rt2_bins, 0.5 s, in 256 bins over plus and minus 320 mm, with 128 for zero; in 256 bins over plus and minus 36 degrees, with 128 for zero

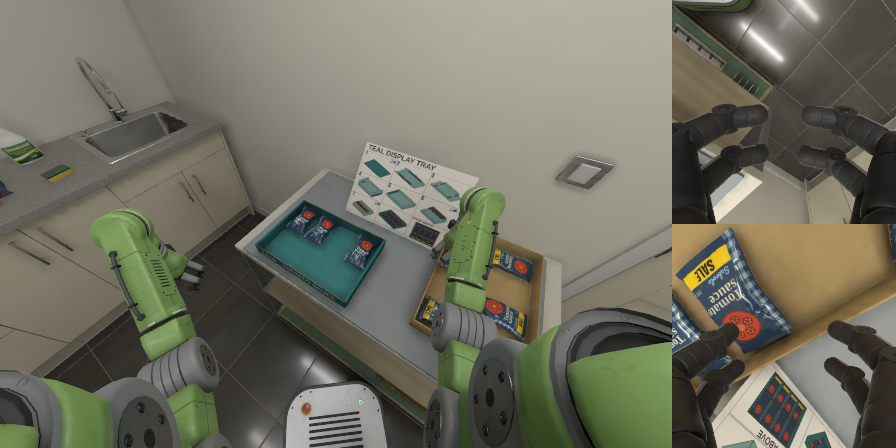R 477 -426 102, 3 -10 -99, -30 95 -10, 74, tips 18 -45 147, 18 45 147, -18 45 147, -18 -45 147. L 435 394 135, 0 0 -100, 0 100 0, 24, tips 19 20 131, 18 -20 131, -18 -20 131, -18 19 130. Base. Camera 110 -7 741, 65 -6 -76, -9 -100 0

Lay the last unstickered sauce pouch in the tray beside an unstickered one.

0 144 82 126 144 133 219 106 128 128 128 128 128 128 128 128 128 128 128 128 128 128 128 128 128 128 207 128 128 128 128 128 128 128 128 128 128 128 128 128 128 128
